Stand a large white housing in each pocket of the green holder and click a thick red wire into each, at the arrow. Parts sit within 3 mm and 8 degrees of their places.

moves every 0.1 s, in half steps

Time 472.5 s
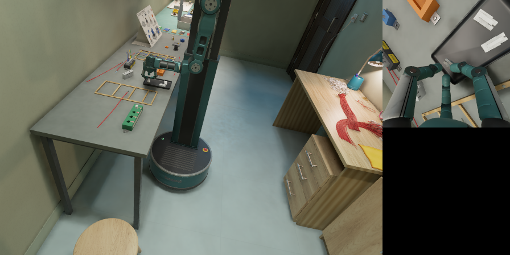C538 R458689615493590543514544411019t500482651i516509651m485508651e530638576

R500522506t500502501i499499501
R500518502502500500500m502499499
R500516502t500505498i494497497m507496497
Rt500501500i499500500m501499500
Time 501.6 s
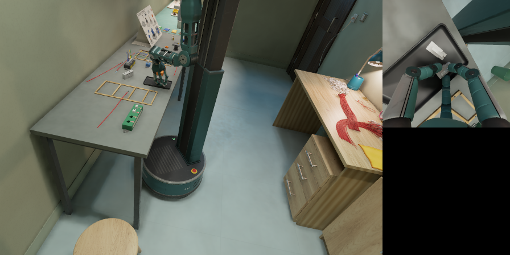C538 R483696610534594492526483405016t500482652i511506654m483510652e517622558

Rm507496497
Rt500505498
Ri491495495
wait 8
R498504500
R498496500
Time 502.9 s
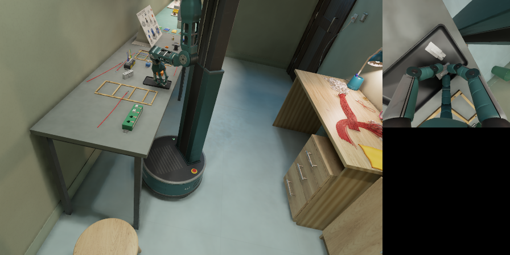C538 R483696610534594492526483405014t500484652i510505653m484509651e517622558

R498488500
R498482500
R500480500t500501500i498499500m501499500
R500486500
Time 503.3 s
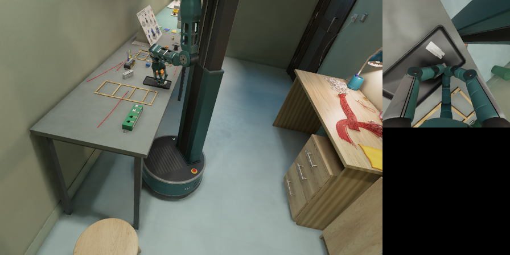C538 R482692610533594492526483405003t500487651i503501650m488507650e518622557

Rm501499500
Rt500501501i501501502m500500502
Rt500502501m501500502
Rm502499501
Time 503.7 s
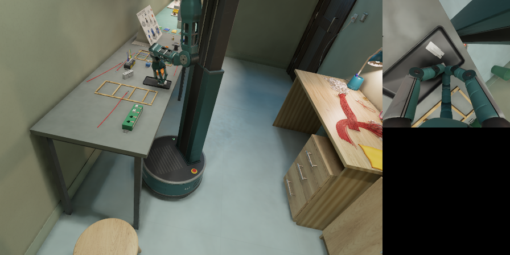C538 R482692610533594492526483405004t500487652i504502652m488507652e518622557

Rt500504501m504498501
Rt500504500m504498500
Rt500497500i509505500m498501500
Rt500490499i513508500m492504499
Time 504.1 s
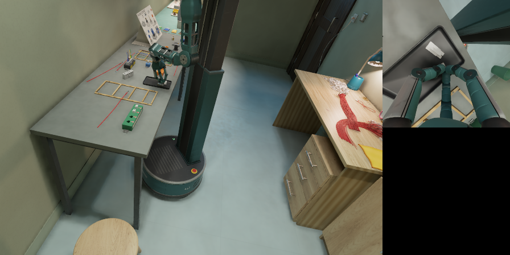C538 R482692610533594492526483405006t500487653i508504652m489506653e518622557

Rt500489499i514508500m491505499
Rm493504500
Rt500497500
hold
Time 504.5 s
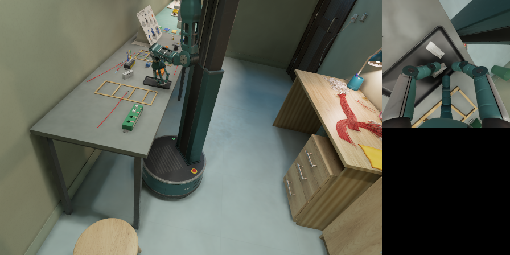C538 R482692610533594492526483405028t500478652i520511652m481511652e518622557

hold
hold
R500496500
R500486500
R496474500
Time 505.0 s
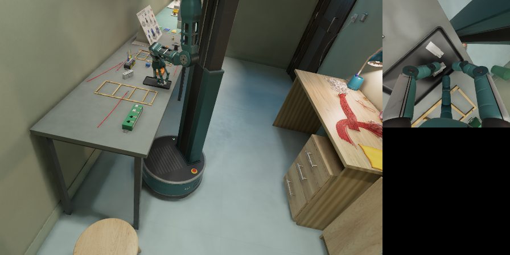C538 R482690610533594492526483405028t500478652i520511652m481511652e518622557

R484466503
R478468507
R484482505
hold
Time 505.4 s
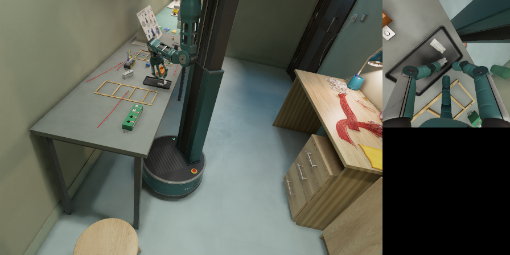C538 R479684611533594492526483405028t500478652i520511652m481511652e516623559

hold
hold
R502512500
R502526502
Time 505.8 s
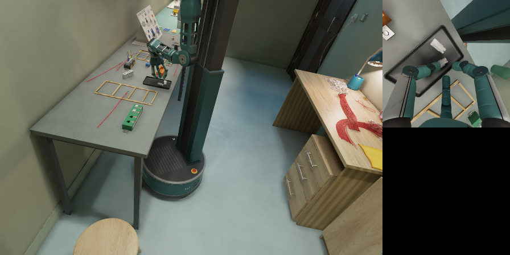C538 R479685611533594492526483405028t500478652i520511652m481511652e516623559

R500536502500502500500
R500538502
R502532500
R502524500
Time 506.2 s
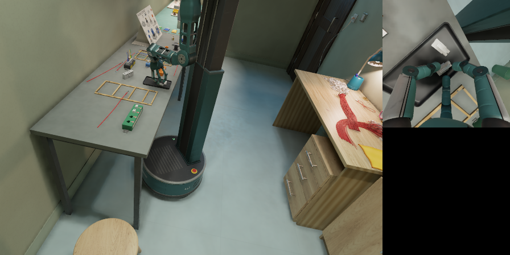C538 R479694612533594492525483405028t500478652i520511652m481511652e515623559

R502518500
R502516500
hold
hold
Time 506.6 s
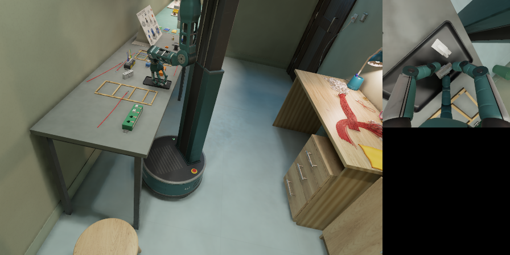C538 R479696612533594492525483405028t500478652i520511652m481511652e515623560

hold
Rt500504500i496498500m504498500
hold
R500502500t500504500i496498500m504498500
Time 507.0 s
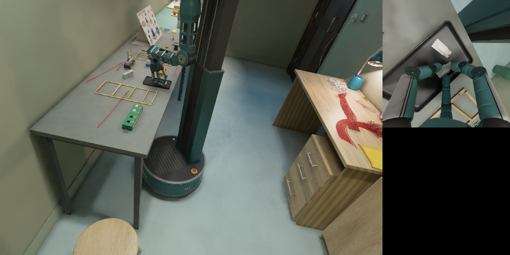C538 R479696612533594492525483405021t500481652i517510653m484509653e515623560

Rt500505500i496497500m504497500
Rt500501499i498499499m502499499
Rt500504498i494497497m506496497
Rt500505497i493496496m508496495
Rm507496496
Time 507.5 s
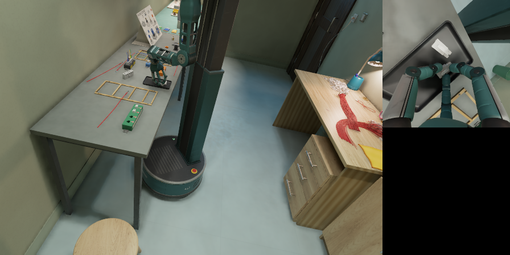C538 R479696612533594492525483405017t500482652i513508651m485508652e515623560

Ri496498499
Ri498499499
hold
hold
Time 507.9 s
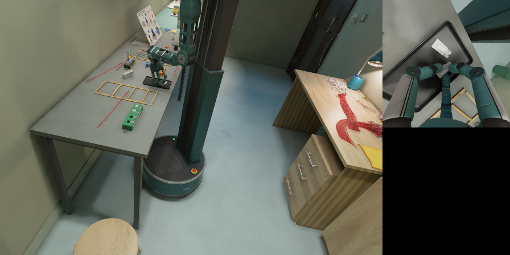C538 R479696612533594492525483405016t500482652i513508651m485508652e515623560

hold
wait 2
Ri499499500m505495497
R500496500m505495497
R500486500m505495497
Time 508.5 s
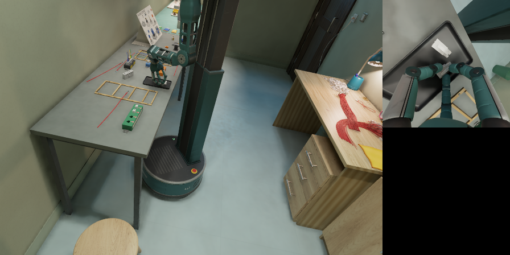C538 R479696612533594492525483405016t500482652i513508651m485508652e515623560

R500480500t500504498i500499500m504495497
R500478500t500503499i502501501m503496499
R500482500m503496499
Ri499499500m503497499
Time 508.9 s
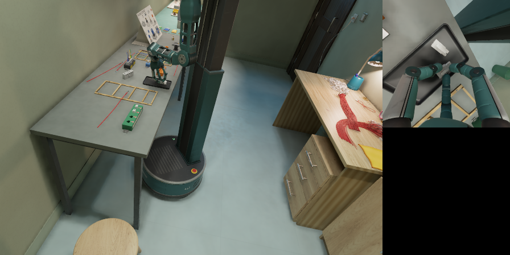C538 R479692612533594492525483405018t500482652i514508652m485509652e515623559

Ri498499499m503497498
Rm503496498
Rm503496498
R500500506i501500500m503496498
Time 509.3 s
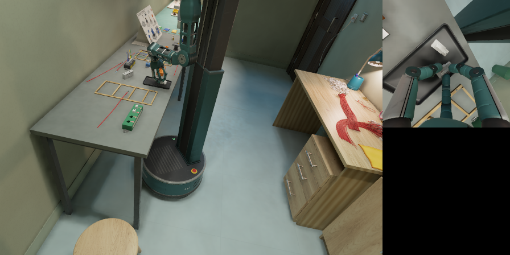C538 R479692612533594492525483405017t500482652i513507651m485509652e515623559

R497502518m503496498
R495506522m503496498
R497514516i499499499m503497498
R500520506m503497498
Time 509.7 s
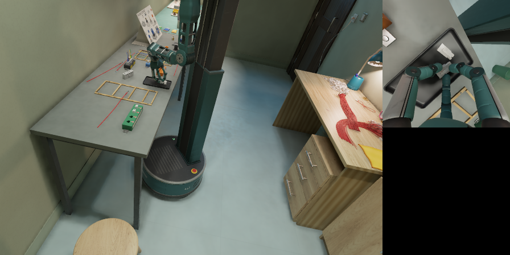C538 R479694615533594492525483405017t500482652i513508651m485509652e513623561

R500520502m503497498
R500514500i500500501m503496498
Rm503496499
Ri499500500m503496498
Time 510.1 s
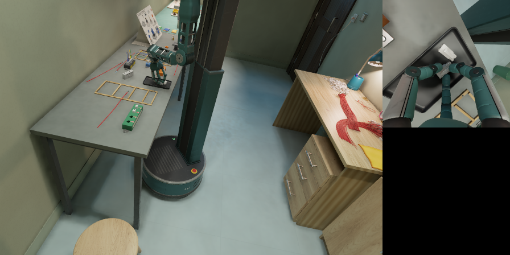C538 R479696615533594492525483405017t500482652i513508651m485509652e512623561

Rt500504498i499499499m504495498
Rt500505498i497498499m506494497
Rt500503499i499499500m503497499
Rt500499500i500500501m499500500
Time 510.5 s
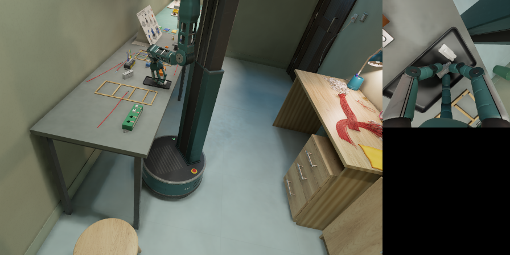C538 R479696615533594492525483405017t500482652i513507651m485509652e512623561

Ri501501500
Rt500498500i502501500m498501500
Rt500498500i503502500m498501500
Rt500497500m498501500
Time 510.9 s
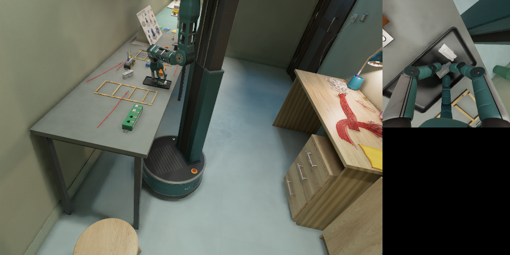C538 R479696615533594492525483405022t500479652i515509651m483510653e512623561

Rt500498500i503502500
Ri503502501m498501500
hold
Ri502501501
R500498500
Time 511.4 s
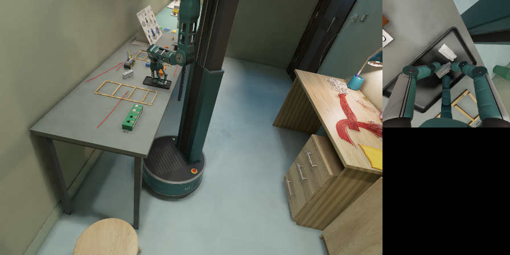C538 R479696615533594492525483405027t500478652i518510652m481511653e512623561

R500496500
R500492500
R498484500
R494480502499500492500
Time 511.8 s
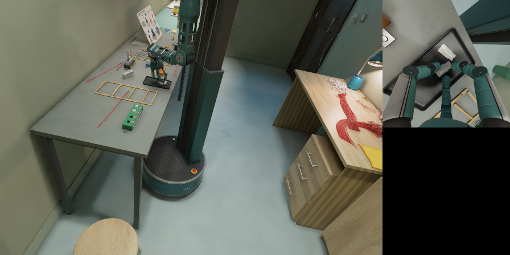C538 R479694615533594492525483405027t500478652i518511652m481511653e512623561

R486482503495500482500
R478488505492500473500
R476492506492500469500
R476494506492500467500
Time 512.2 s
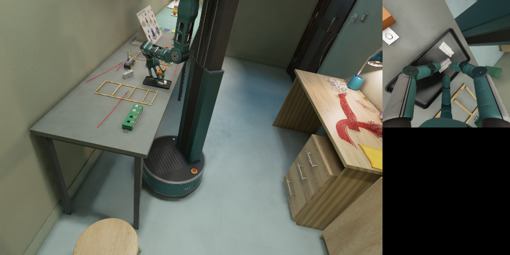C538 R475691616549586488521475406027t500478652i518511652m481511653e503624569

R476496504492500467500
R476494504492500469500
R478494505492500469500
R480496505494500474500
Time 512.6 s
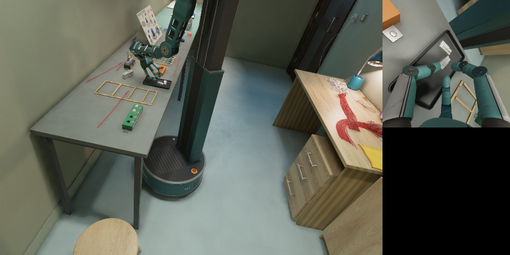C538 R471690617568571483514464408027t500478652i518511652m481511653e487621578

R484498503495500480500
R490498501497500488500
hold
hold
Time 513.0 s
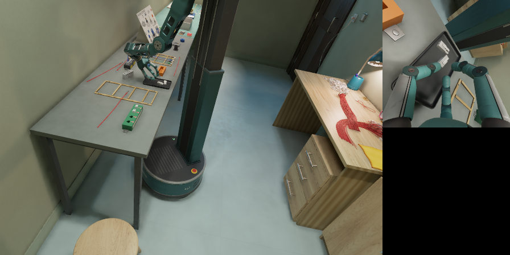C538 R468689618575563481510461408027t500478652i518511652m481511653e479618582

R502500500500500500500
hold
hold
R510504499500502500500
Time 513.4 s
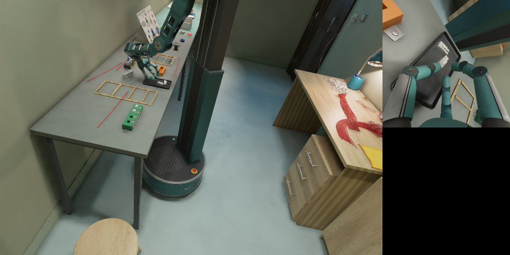C538 R469689618576563481510461408027t500478652i518511652m481511653e479618582

R522510495
R530516494500502500500
R530520494502504500500
R520522495
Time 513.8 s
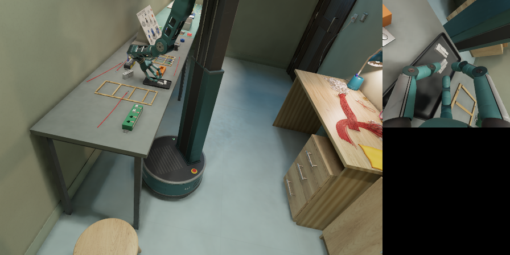C538 R474692616575563480508461408027t500478652i518511652m481511653e482619581

R510520499
R504516500
R502514500
R502510498
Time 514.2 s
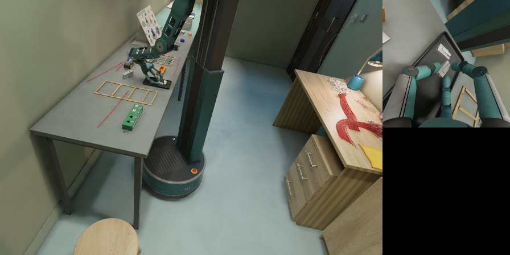C538 R476696616575563480507462408027t500478652i518511652m481511653e482619582

hold
hold
Rt500501501i498499500m502499500
Rt500504501i496498500m504497500
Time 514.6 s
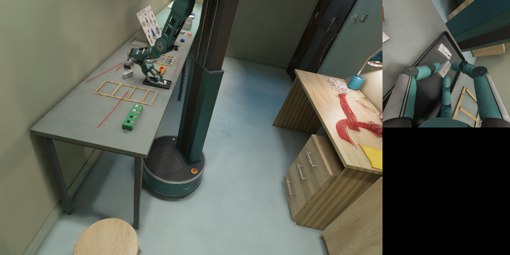C538 R476696616575563480507462408026t500479652i518511652m481511652e482619582

R500502500
Rt500505500i496498500m505497500
Rt500500499i496498500m501500500
Ri496498500
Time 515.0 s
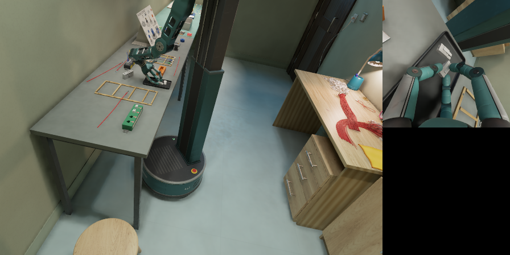C538 R476697616575563480507462408019t500482653i514508652m484509653e482619582

Rt500499500i496498500
Ri496498500
Ri496498500
Ri496497500
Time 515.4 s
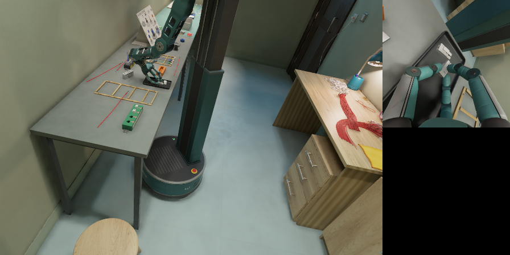C538 R476697616575563480507462408016t500482653i509505653m483510653e482619582

Rt500499500i496497500
Ri495497500
Rt500504498i497498497m506497497
Rt500508497i493496495m510494495
